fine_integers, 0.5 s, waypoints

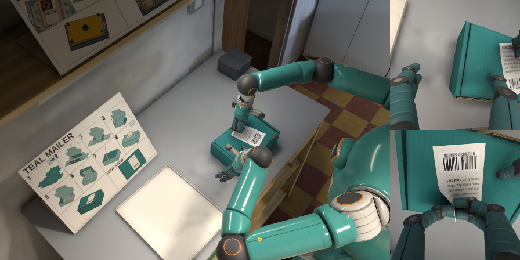R 527 31 923, 0 0 -100, -15 99 0, 0, tips 0 -7 130, 12 5 131, -12 5 131. L 461 177 910, 50 -17 -85, 1 -98 20, 126, tips 0 75 146, 12 -73 147, -12 -73 147. Base. Camera 120 775 2008, 40 -46 -80, -76 -64 -1
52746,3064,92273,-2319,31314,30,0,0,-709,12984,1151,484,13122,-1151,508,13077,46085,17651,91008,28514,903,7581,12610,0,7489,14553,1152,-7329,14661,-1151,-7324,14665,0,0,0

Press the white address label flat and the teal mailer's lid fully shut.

52650,3138,92223,-2317,31347,21,0,0,705,11905,1151,-661,12333,-1152,-667,12325,49706,18614,92506,28860,748,7507,12610,0,7310,14596,1152,-7333,14622,-1152,-7317,14671,-7,2,2
